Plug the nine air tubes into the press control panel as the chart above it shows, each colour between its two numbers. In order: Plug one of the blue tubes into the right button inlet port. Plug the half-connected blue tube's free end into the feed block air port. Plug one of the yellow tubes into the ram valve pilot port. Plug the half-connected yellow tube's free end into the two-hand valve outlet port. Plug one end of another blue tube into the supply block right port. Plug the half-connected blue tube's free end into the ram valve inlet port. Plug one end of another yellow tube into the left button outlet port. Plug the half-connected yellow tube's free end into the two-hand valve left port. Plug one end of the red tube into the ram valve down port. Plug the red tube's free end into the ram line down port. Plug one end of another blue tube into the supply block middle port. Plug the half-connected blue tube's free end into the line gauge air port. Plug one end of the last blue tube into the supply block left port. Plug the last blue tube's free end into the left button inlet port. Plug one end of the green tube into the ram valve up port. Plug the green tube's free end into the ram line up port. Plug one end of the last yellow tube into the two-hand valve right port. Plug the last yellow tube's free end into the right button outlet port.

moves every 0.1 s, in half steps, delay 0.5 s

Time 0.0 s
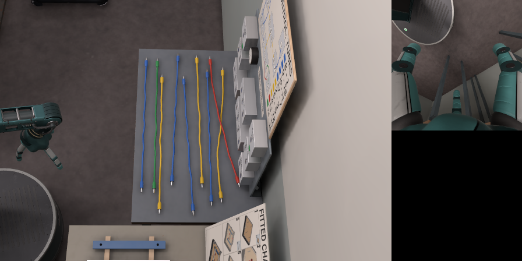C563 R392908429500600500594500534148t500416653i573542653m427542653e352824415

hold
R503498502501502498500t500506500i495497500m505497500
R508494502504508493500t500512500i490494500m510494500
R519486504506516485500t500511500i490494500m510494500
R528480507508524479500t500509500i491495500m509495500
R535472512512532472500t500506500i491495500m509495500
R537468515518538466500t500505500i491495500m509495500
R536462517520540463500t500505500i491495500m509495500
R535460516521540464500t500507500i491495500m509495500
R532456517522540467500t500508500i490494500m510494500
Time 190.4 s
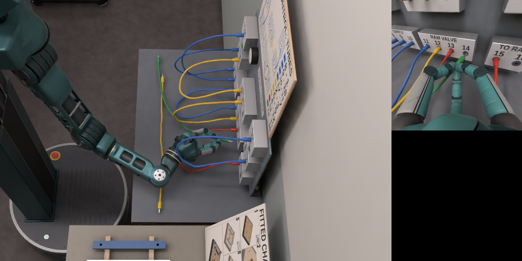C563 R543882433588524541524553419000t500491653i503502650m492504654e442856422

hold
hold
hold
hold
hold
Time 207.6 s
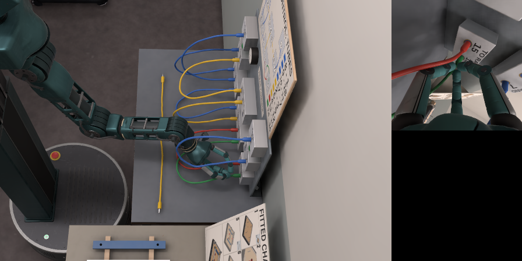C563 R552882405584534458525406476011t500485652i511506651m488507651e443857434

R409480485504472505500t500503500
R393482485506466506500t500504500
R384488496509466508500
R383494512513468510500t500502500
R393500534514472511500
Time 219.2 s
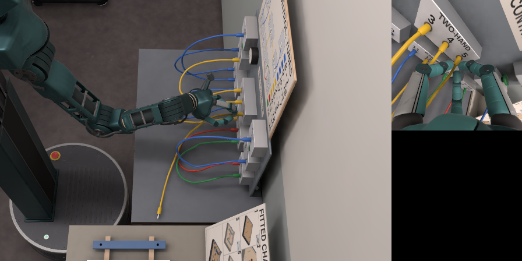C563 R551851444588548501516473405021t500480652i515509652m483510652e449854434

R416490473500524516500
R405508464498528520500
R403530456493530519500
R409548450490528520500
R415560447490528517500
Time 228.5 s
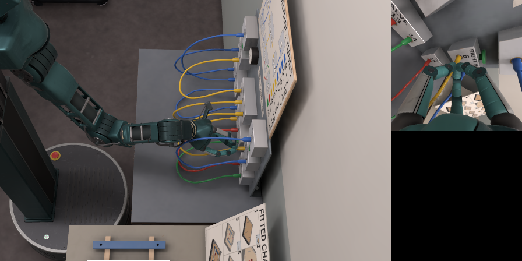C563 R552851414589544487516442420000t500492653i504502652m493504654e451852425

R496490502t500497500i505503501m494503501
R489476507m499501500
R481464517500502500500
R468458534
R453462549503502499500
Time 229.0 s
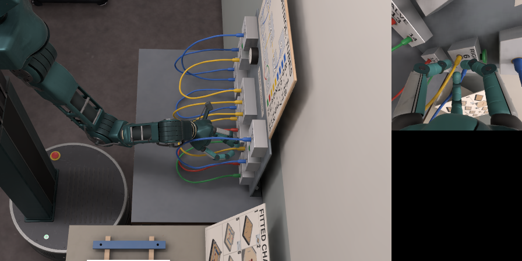C563 R552851414589544487517442420025t500477652i517510652m482510652e451852425

R432478560
R417498562500498500500
R414516551
R420528536
R438526522499498502500
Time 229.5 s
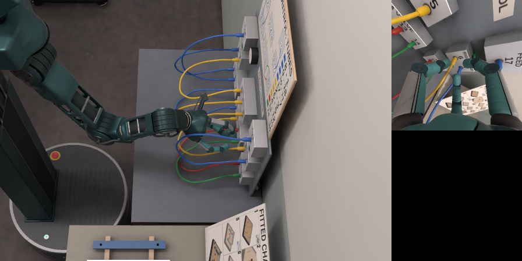C563 R545842421589544486515443419031t500476652i520512653m479512652e450853427

R461516511
R484508504
R497504501500500500500
hold
hold
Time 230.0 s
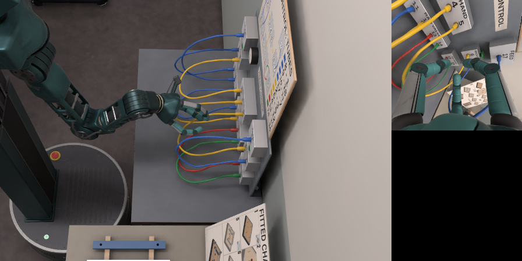C563 R525845433589544486516443420031t500476652i520512653m479512652e436859433

R500500500
hold
hold
hold
hold
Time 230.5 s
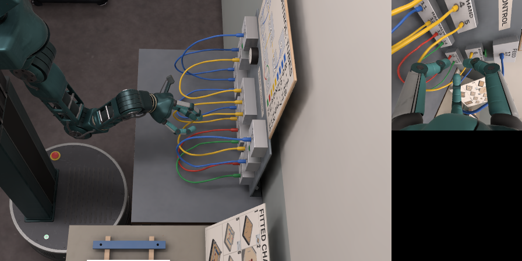C563 R522847434589544487517442420031t500476652i520512653m479512652e431861435

hold
hold
hold
hold
hold
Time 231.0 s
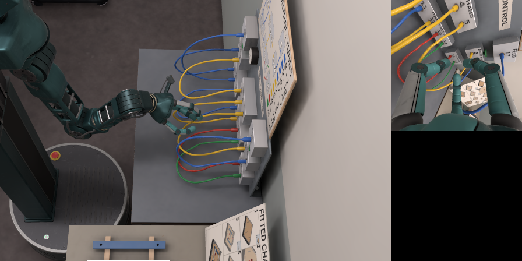C563 R522847434589544487517442420031t500476652i520512653m479512652e431861435

done
